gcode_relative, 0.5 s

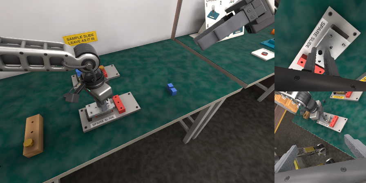R 387 -179 1152, 6 74 -67, 84 -40 -36, 110. L 431 97 888, 0 0 -100, 73 68 0, 18. Base. Camera 120 -8 1285, 68 -7 -73, -10 -100 0

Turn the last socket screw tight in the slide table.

T2 G91 G1 X0.2 Y0.0 Z8.4 A-0.2 B0.5 C58.2 S14.5
